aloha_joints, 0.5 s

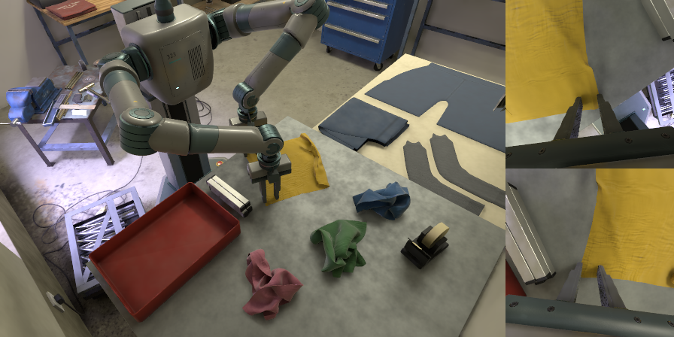R joints 99 22 -112 87 -81 71 -91, 661 -104 16, 1 0 -100, 46 89 1, 32. L joints 112 9 -123 119 -83 55 74, 455 3 16, 0 0 -100, -46 -89 0, 32. Torso joints 659. Base. Camera 1134 -585 887, -51 45 -73, 70 71 -5
[1.956, 0.161, -2.147, 2.082, -1.451, 0.957, 1.293, 0.25, 1.730, 0.387, -1.958, 1.525, -1.408, 1.248, -1.584, 0.25, 0.659, 0.000, 0.000, 0.000]

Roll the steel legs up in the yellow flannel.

[1.951, 0.163, -2.151, 2.081, -1.456, 0.955, 1.292, 0.25, 1.716, 0.376, -1.959, 1.509, -1.414, 1.242, -1.588, 0.25, 0.659, 0.000, 0.000, 0.000]
